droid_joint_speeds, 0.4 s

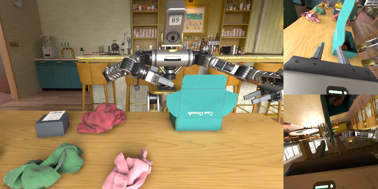R joints 66 41 -53 81 127 -71 119, 512 -83 252, -3 93 -38, -100 -2 2, 36. L joints 65 44 -48 45 129 -97 91, 544 281 184, 1 -93 -38, -100 -2 1, 42. Torso joints 327. Base. Camera 1204 -210 402, -96 0 -28, 0 100 0

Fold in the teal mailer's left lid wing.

[-0.01, -0.05, -0.02, 0.01, -0.04, 0.06, 0.02, 0.67, -0.03, 0.01, 0.01, 0.07, 0.01, 0.05, 0.04, 0.62, 0.000, 0.000, 0.000, 0.000]
